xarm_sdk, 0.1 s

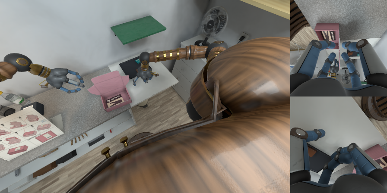R 583 -309 106, 8 0 -100, 8 100 1, 140, tips 0 -67 178, -16 0 145, 0 92 179, 26 0 112. L 674 171 272, -4 -43 -90, 77 56 -30, 36, tips 0 28 179, 28 0 179, 0 -28 179, -27 0 179. Base. Camera 92 -34 848, 40 -24 -88, -51 -86 0
right.set_servo_cartesian([582.6, -308.6, 106.4, 179.6, 4.6, 175.4])
right.set_gripper_position(607)
right.move_thumb(0.0, -66.9, 178.5)
right.move_index(-16.3, 0.0, 144.8)
right.move_middle(0.4, 92.2, 178.9)
right.move_ring(25.7, 0.2, 111.9)
left.set_servo_cartesian([673.8, 170.6, 271.7, -161.5, 17.7, 132.1])
left.set_gripper_position(156)
left.move_thumb(0.0, 27.8, 178.8)
left.move_index(27.5, -0.1, 178.7)
left.move_middle(-0.4, -27.6, 178.7)
left.move_ring(-27.3, 0.0, 178.8)
base.move(0.0, 0.0, 0.0)

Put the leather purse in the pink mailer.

right.set_servo_cartesian([632.7, -342.1, 94.4, 179.8, 8.3, 176.5])
right.set_gripper_position(606)
right.move_thumb(0.0, -66.8, 178.3)
right.move_index(-22.1, 0.0, 137.8)
right.move_middle(0.8, 91.8, 178.4)
right.move_ring(26.1, 0.2, 114.2)
left.set_servo_cartesian([674.3, 170.7, 271.0, -161.5, 17.7, 132.1])
left.set_gripper_position(157)
left.move_thumb(0.0, 27.4, 179.1)
left.move_index(27.9, -0.1, 179.3)
left.move_middle(-0.3, -28.0, 178.9)
left.move_ring(-27.7, 0.0, 178.9)
